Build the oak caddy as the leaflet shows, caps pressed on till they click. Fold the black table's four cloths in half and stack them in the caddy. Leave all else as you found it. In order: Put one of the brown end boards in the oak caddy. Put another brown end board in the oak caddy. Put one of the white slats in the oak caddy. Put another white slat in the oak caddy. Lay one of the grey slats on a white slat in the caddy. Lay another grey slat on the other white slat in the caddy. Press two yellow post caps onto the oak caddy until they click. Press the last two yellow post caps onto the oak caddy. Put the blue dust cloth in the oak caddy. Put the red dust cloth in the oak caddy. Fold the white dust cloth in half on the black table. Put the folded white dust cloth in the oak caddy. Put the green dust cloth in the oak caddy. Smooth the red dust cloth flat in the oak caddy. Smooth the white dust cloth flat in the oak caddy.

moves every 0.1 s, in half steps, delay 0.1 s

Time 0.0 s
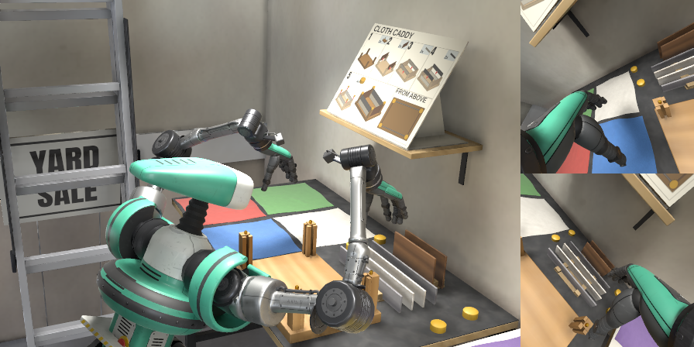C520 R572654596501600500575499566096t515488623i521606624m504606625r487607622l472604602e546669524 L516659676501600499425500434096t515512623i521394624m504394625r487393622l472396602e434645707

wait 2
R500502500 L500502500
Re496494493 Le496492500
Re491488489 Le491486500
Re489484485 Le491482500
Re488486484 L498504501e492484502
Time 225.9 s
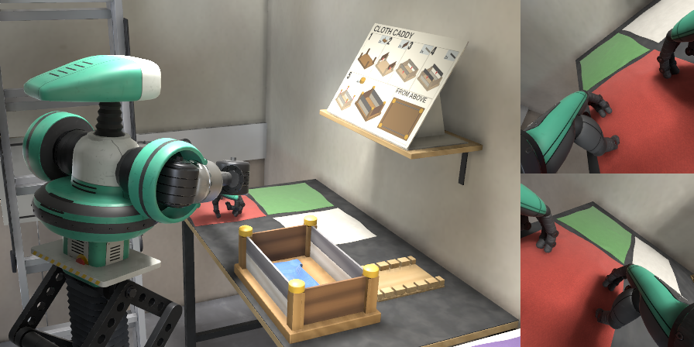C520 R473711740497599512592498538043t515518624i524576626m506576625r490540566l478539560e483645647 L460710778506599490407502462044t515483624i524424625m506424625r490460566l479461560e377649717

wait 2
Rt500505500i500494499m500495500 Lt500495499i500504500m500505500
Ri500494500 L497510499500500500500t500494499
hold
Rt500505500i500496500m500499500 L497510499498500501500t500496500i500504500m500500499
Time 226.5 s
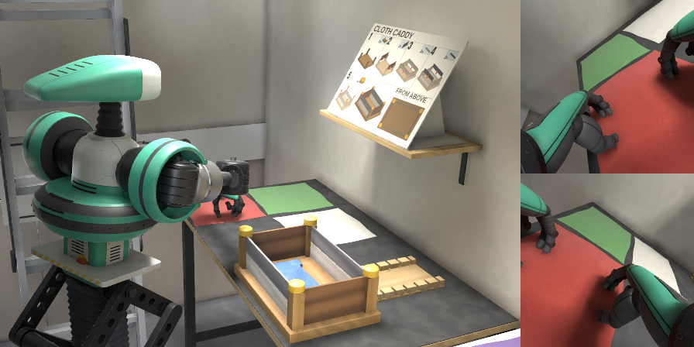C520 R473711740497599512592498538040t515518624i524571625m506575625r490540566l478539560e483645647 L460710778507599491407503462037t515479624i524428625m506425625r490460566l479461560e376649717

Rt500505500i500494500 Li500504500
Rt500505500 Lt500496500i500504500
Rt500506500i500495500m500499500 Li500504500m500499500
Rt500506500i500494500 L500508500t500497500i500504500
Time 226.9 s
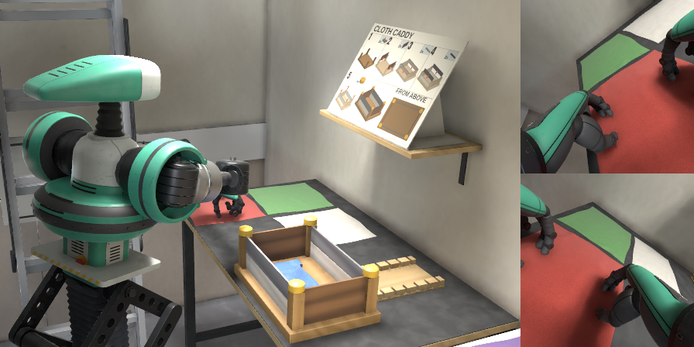C520 R473711740497599512592498538035t515520625i524566626m506576626r490540566l478539560e483645647 L460710778506599490407502462033t515476624i524432625m506425625r490460566l479461560e376650717

Rt500507500i500494500 Lt500496500i500504500
Rt500502500i500494500 Li500504500m500499501
Ri500494500 Lt500496500i500504500
R503508501500502500500i500494500 Lt500495500i500504500
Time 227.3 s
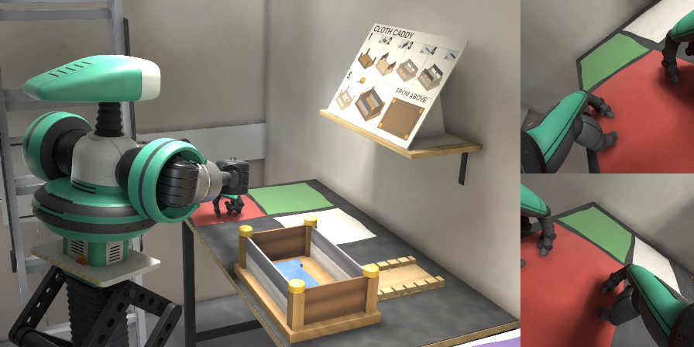C520 R472711740497599512592499538030t514522625i524559626m506575626r490540566l478539560e483645647 L459710778506599490407502462030t515475624i524437625m506424625r490460566l479461560e376649717

R503506501i500494500 Li500504500
Ri500494500 Lt500499499i500504500
R503508501i500494499 Li500504500
Rt501505499i499497499m500499500 Li500504500
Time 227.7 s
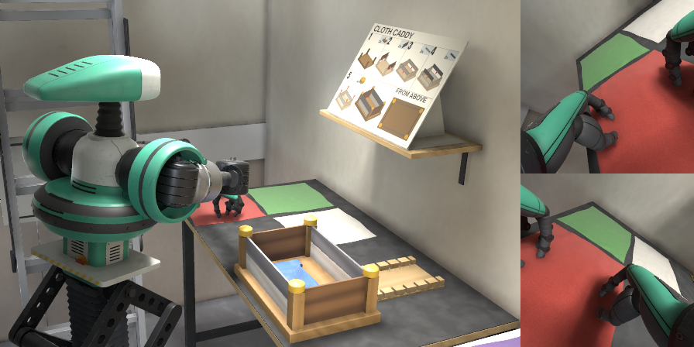C520 R473711740496599512593499538027t514521625i524552626m506575626r490540566l478539560e483645647 L460710778506599490407502462027t515475625i524442625m506424625r490460566l479461560e376649717

Rt502520495i497493497m500491498r500500498l501500498 Lt500499500i500505500
R503506501t504535488i496488494m499484495r500500497 Lt500500501i499505500
Rt505540482i495484491m499480492l501500497 Li499505500
R498504501t504529486i495485492m499485494r500500497l501500497 Li500505500
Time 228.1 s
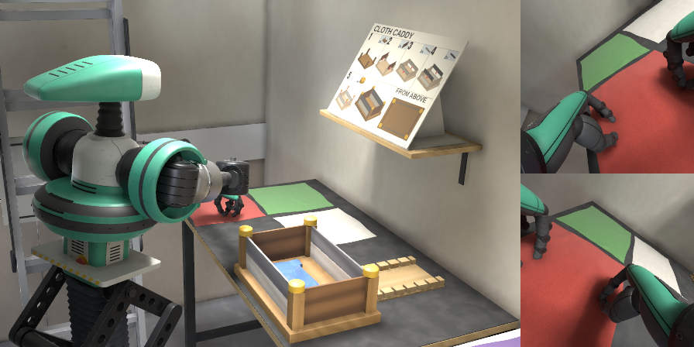C520 R473712740497599512593499537000t515540621i523546624m506564622r490540564l479539558e483645647 L460710778506599490407502462026t515477625i524447625m506424625r490460566l479461560e376649717

R501502502i494483492m500492498r500500497 Lt500499499i500505499
R501500502t502484508i501503502m501505506r500500503l500500503 L500500500t500494499i500501499m500502500
Rt502488508m501504506 Lt500492499i499501500m500503500r500500497l500499498
Rt502491506m500502504 Ll500500497
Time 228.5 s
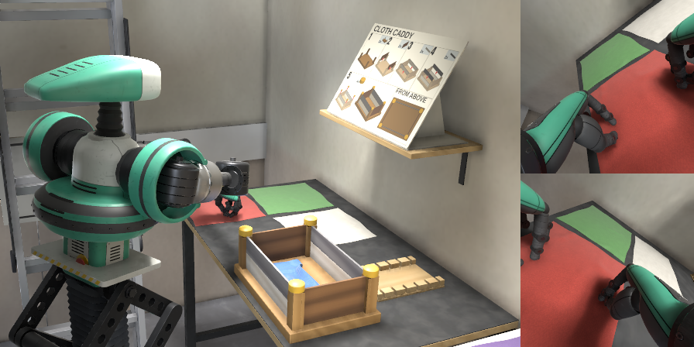C520 R473712740497599512593499537000t512545620i523544624m506558622r491540564l479539558e483645647 L460710778506599490407502462020t515474624i524452625m506425625r490460566l479461560e376649717

Rt503499503m500500503 Lr500500497
Rt503501502m500498502 Lt500497499i500502499m500503499r500500497l500500498
Rt503502501m500497501 Lt501488496i499506497m500507498r500499498
Rt503504501m500496501 Lt500502500i501499500m500500501r500500501l500500501
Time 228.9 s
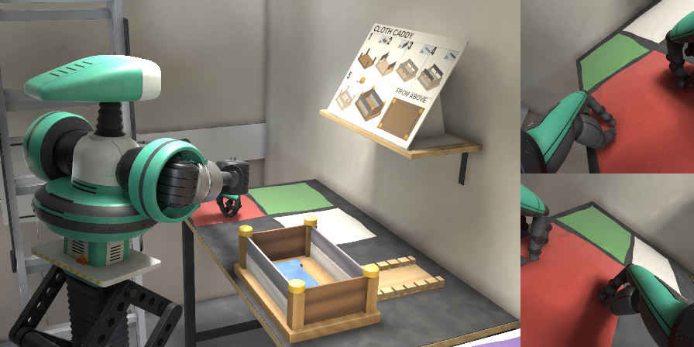C520 R473711740497599512593498537000t512543624i524547625m506556625r490540566l479539560e483645647 L460710778506599490407502462011t515467623i523455624m506428625r490460562l479461556e376649717

Rm500496500 Lt500500501i501497501m500503501r500500504l500500504
Rt503507497i498496498m500497498 Lm500503501
Rt505524489i496488495m499488494r500500498l500500498 Lt500498501m500505500
Rt507537480i493482491m498482490r500500497 Lt500496500m500505500
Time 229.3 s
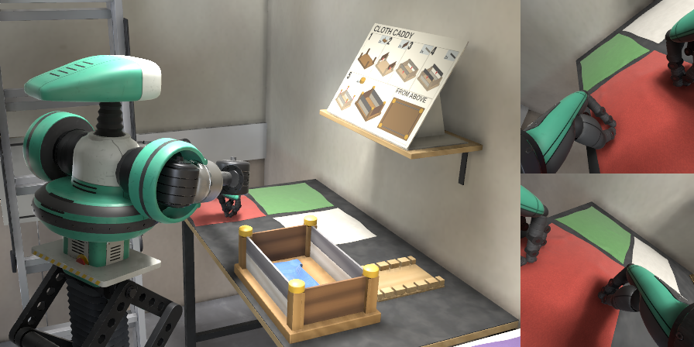C520 R473712740497599512593498537000t513546624i524548625m506555625r490540566l479539560e483645647 L460710778506599490407502462008t515467624i522456623m506432625r490460566l478461560e376649717

Rt507538478i492482490m498480489l501500497 Lt500495500m500505500
Ri492485492m498481490r500500497l501500497 Lt500495500m500505500
Rt505534479r500500497 Lt501495500i501498501m500506500
Ri493483491l500500498 Lt501494500m500506500
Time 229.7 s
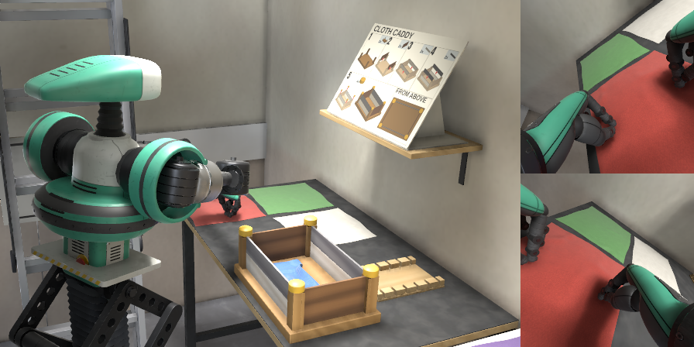C520 R473712740497599512593498537000t515552623i524546624m507554625r491540562l479539556e483645647 L460710778506599490407502462003t514464625i523455624m506437626r490460566l478461560e376649717

Rr499500497l500500498 Lt501493500m500506500
Rl500500498 Lt500493500m500506500
Ri493482490r500501497l500501498 Lt500493499m500507499
Rr500501498l500501498 Lt500493499m500507499
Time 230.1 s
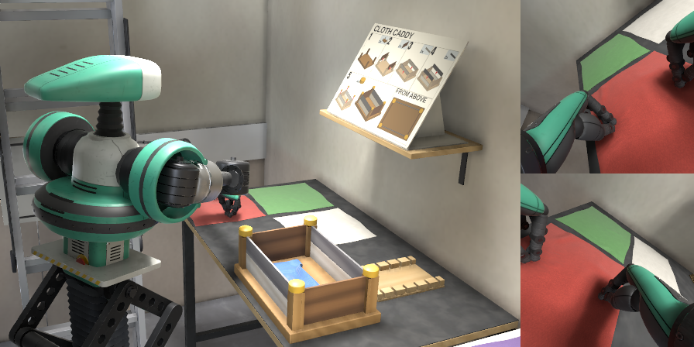C520 R473712740497599512593498537000t515551623i523546624m507554625r490540559l479539554e483645647 L460710778506599490407502462000t515460626i524452625m507443626r490460566l478461560e376649717

Rr500501498 Lm500507499
Rr500501499l500501499 Lm500506499
Rr500501499l500501499 Lm500507499
Ri493483491r500501499l500501499 Lt502482494i497507497m499507496r500500499l501500499
